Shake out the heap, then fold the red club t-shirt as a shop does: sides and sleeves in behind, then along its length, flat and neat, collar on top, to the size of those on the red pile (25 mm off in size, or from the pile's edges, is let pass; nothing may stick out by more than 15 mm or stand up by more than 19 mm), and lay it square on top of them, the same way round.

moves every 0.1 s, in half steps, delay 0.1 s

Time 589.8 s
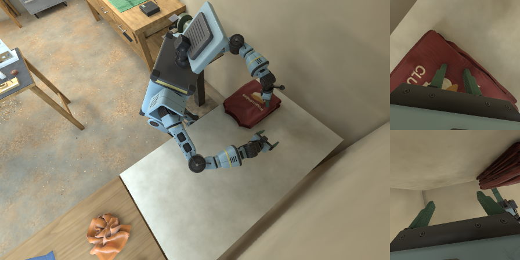C561 R598785385571541557437501578101e483763337 L607789451526596489461500408041e549717518

L500512500
L499512498
L500512500
L500512500
L500512500
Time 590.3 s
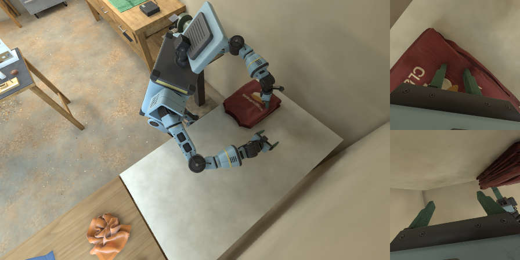C561 R598785385571541557437501578101e483763337 L607792450526596489461500408041e550718518

hold
L500510500
L500502500
hold
hold
hold
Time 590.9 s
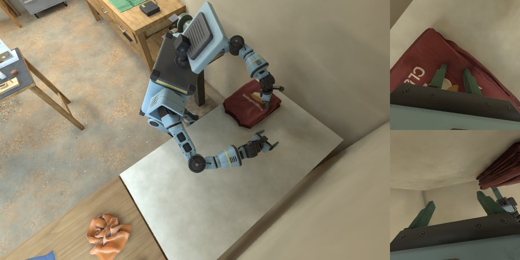C561 R598785385571541557437501578101e483763337 L607792450526596489461500408041e550718517

hold
hold
L500492500
L498480501498502501503
L492468503
L482462506500500500507
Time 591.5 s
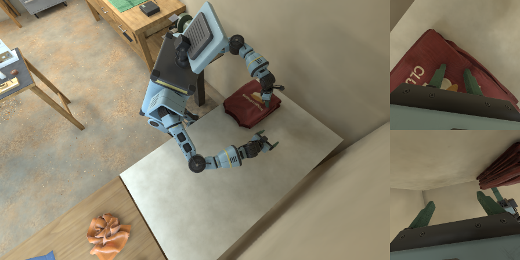C561 R598785385571541557437501578101e483763337 L606788451525596488460499408044e550716519

L469468509
L459482509501500502505
L454494512e496474528
L454500512500500500503
L464506512
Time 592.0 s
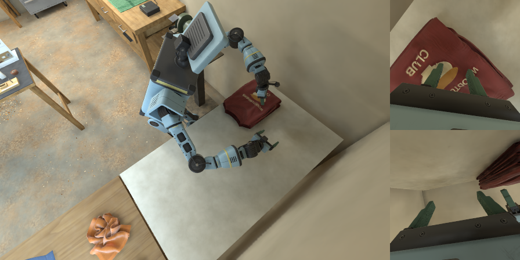C561 R598785385571541557437501578101e483763337 L594784454526596489460500408059e549709527

L474508509
L486506505
hold
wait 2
L500502500
L500506500
